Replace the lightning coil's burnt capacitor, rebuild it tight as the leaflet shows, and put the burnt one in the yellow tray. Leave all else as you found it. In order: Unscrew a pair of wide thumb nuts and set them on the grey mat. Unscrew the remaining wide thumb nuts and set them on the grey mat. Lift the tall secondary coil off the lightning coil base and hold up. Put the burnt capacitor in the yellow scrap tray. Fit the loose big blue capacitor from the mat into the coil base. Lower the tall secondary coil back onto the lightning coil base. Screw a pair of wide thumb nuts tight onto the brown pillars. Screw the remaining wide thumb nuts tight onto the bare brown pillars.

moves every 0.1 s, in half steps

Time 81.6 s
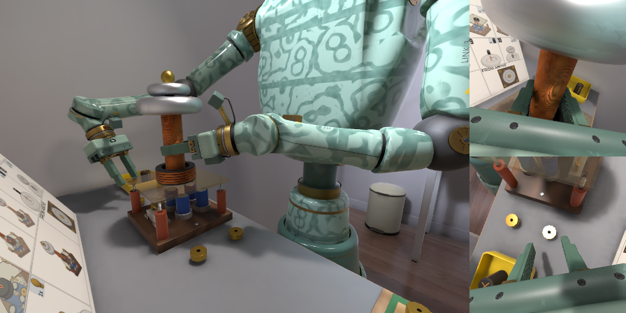C513 R424550391547587487473501404044e455487440 L460522369406517529529500596041e582514334

R502518501
hold
hold
hold
L503500500
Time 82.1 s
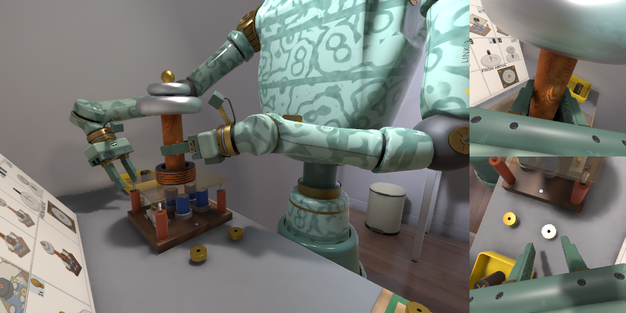C513 R424551391546588487473501404044e456487440 L460522369406517529530500596041e582514334

L503504500
L502506501
L502506501
L502506501
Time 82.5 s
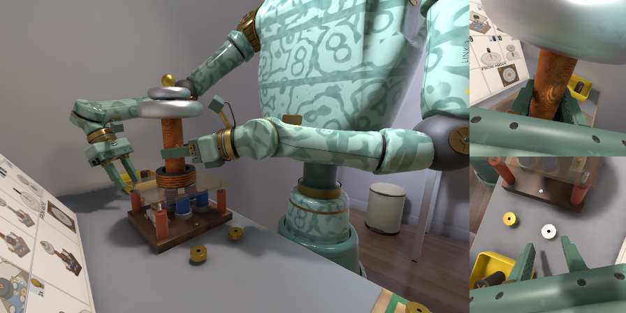C513 R424552391546588487472501404044e456487440 L460524369406517529529500596041e582514333

L502506501
L502506501
L503506500
L503506500
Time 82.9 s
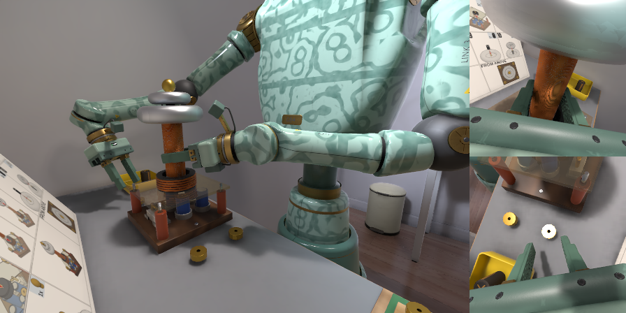C513 R424552391546588487472501404044e456487440 L460526369406517529529500596041e582514333

L502508501
L502502501
hold
hold
L502496501
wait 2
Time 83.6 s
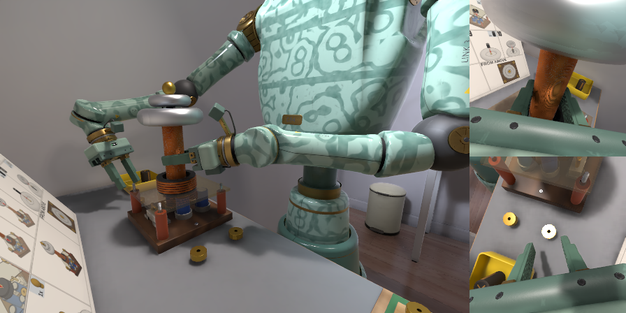C513 R424552391546588487472501404044e456487440 L460527369406517529529500596041e582514333

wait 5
L502498501500500500523
hold
hold
hold
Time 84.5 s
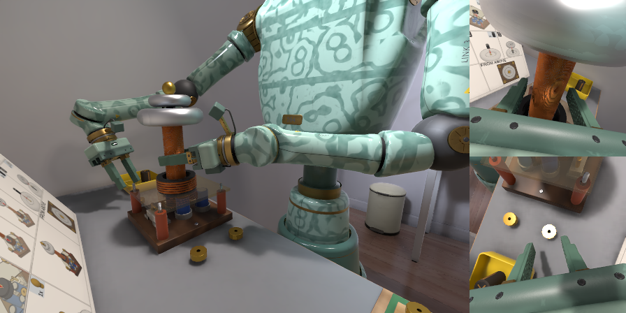C513 R424551391546588487472501404044e456487440 L461527369406517529529500596064e582514333

L503502500
L515502496
L532500489
L556496476
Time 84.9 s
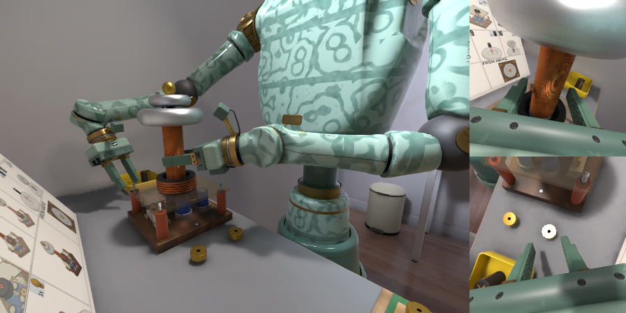C513 R424552391546588487472501404044e456487440 L464527368406517529529500596064e585514332

L577496464498502499479
L571512452491506481500
L550534440482510463500
L531550429477514449500
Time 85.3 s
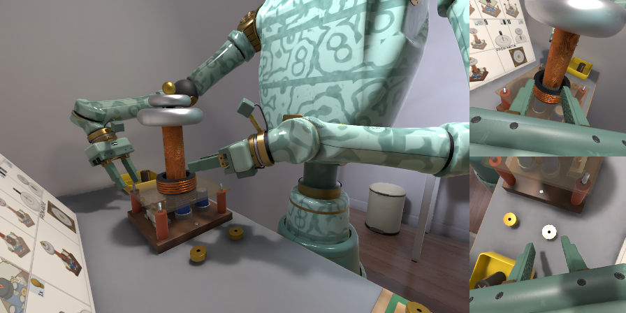C513 R424551391546588487472500404044e456487440 L478530358411532531534502594043e596509318

L521560422473516444500
L520562419474518443500
L521560417474516443500
L520552423475514448500
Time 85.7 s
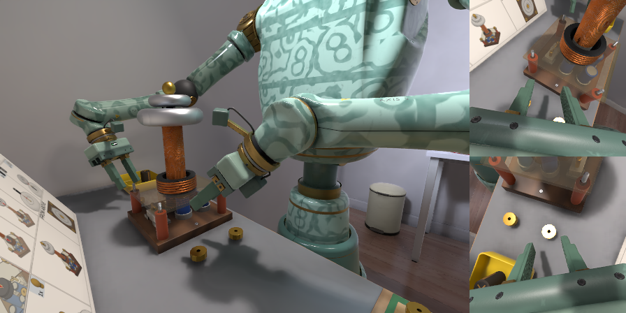C513 R424551391546588487472501404044e456487440 L483544341436570531546503589043e585496298

L517544434478514455500
L515530452484510467500
L509518470491506479500
L505508486495504489500
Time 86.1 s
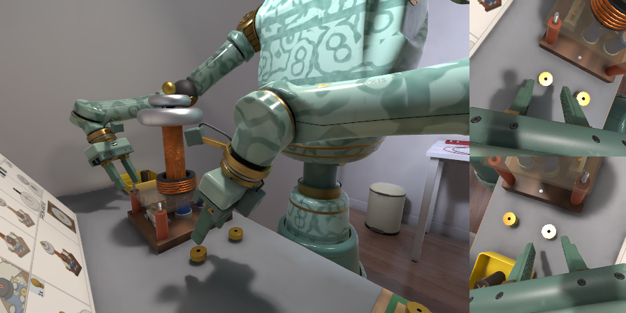C513 R424552391546588487472501404044e456487440 L486551330459587526553500585043e576489293

hold
hold
hold
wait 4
R508512496 L492512504
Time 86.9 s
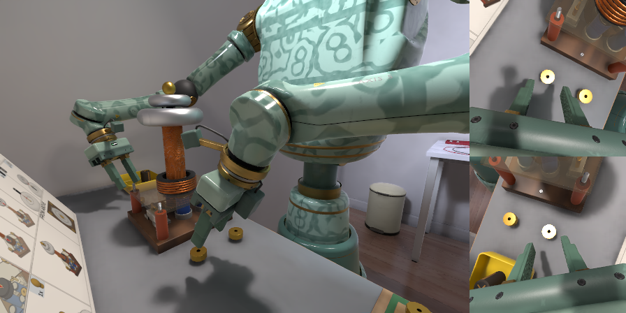C513 R424551391546588487472501404044e456487440 L486551329460588525554500584043e575489293

R516526494 L487528508
R522540493500500503500 L484540513
R526546491 L481546513498498499500
R522538493 L482538512
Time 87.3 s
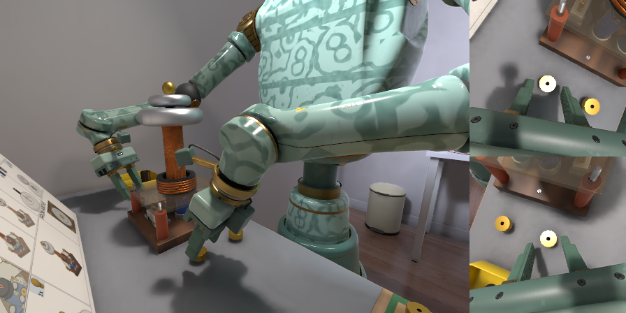C513 R428559389545588487472500404044e459491438 L482560332461588525554500584043e571493298

R515528496500500500497 L487526508500500500497
R508514499 L495512504
R504504498500500500497 L499504502500500500497
R500498500
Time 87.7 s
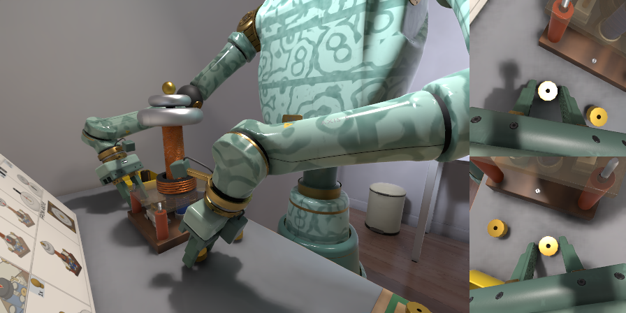C513 R431564388545588487472501404038e460492437 L480563333461588525554500584037e568494300

R500498500500500500497 L502498501500500500497
hold
R500498500500500500497 L500500500500500500497
L500500500
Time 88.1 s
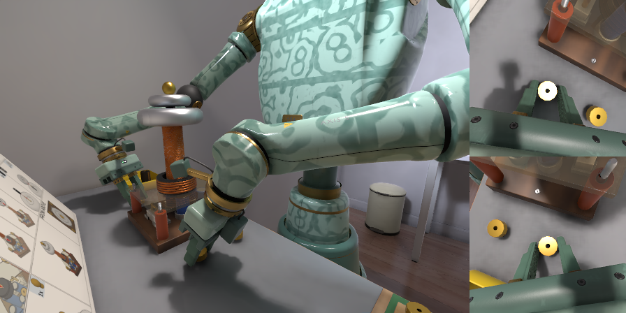C513 R430563388545588488472501404032e460492437 L480563333461589525554500584031e568494300

R502500501499500502497 L500498500499500502497
R502500501
R502500501500500500497 L502498501500500500497
hold
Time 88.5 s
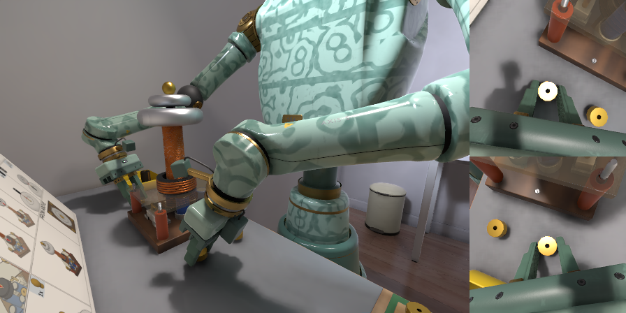C513 R430563388545588487472500404030e460492438 L480563333460588525554500584029e569494300

R502500501500500500497 L500500500500500500497
L500500500500500500497
R502500501500500500497
hold
hold
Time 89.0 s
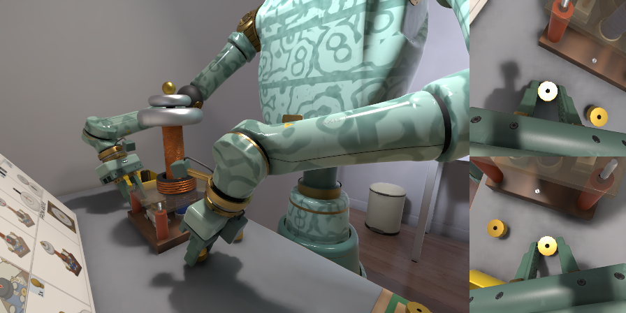C513 R430563388545588487472500404030e460492438 L480563333461588525554500584029e569494300

R502486501500500500492 L502486501500500500492
R502470501 L502470501
R500448500500500500492 L500448500500500500492
R500430500 L500428500
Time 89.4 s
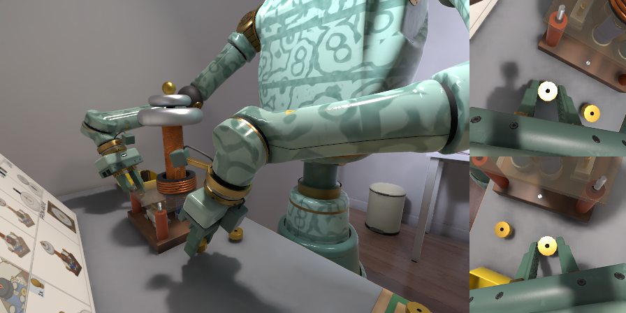C513 R431559389545589487472500404029e459492442 L480559333461588525554500584029e569492298

R502412497 L499412502
R505408489 L491408506
R516428460 L463428521
R526456432 L436458536
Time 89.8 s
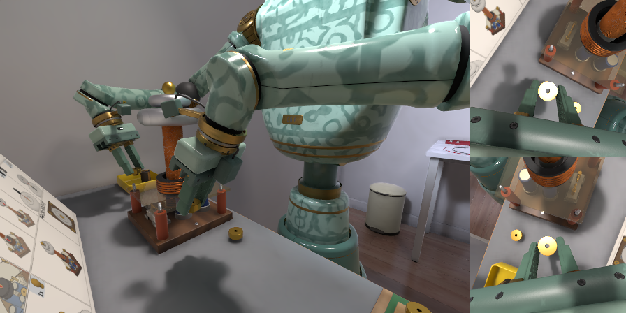C513 R432539385544589487472500404029e456488445 L477539335461588525554500584029e565486294

R530480423 L426482539
R528496429 L431494535
R521506453 L456504525
R512512476 L478512514
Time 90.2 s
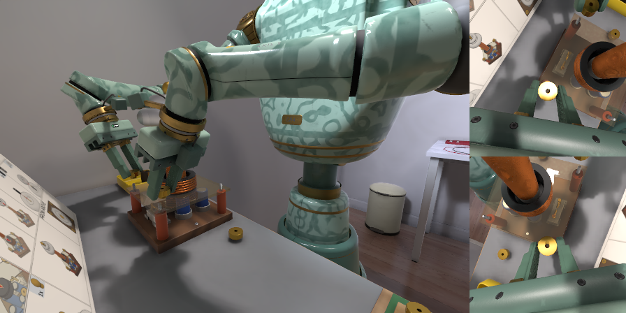C513 R438538370545588488473501404029e456487435 L463538342461589525554499584029e551485302

R505508489 L492508504
L499502502
hold
hold
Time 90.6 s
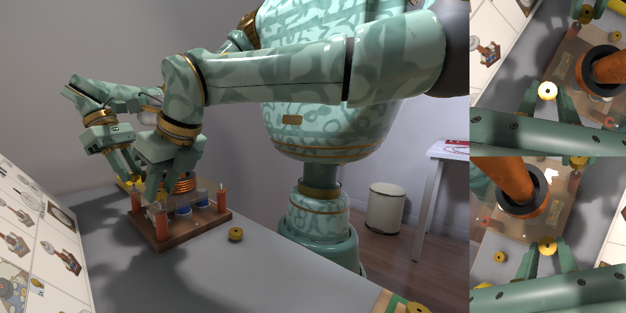C513 R438539369545588487472500404029e457488433 L462539343461589525554500584029e550486303

R500500503 L500502500
R499502502 L500504497
R500504500 L500504500
R500504500500502500500 L502504501
